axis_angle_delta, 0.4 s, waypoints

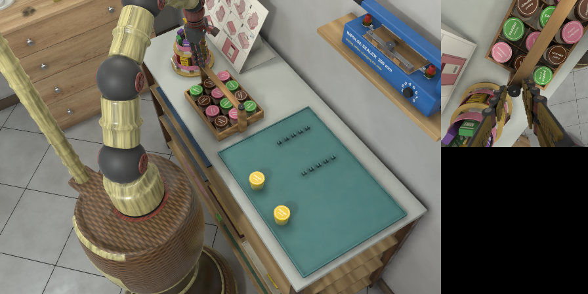R 651 255 983, 0 0 -100, -98 -18 0, 31. Base. Camera -272 -652 2199, 42 40 -82, 60 -80 -8

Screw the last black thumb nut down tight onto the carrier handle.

position: 0.0 0.1 0.0; rotation: 0.40 -0.50 -0.77 0.1; gripper: 0.0
base: 0.0 0.0 0.0
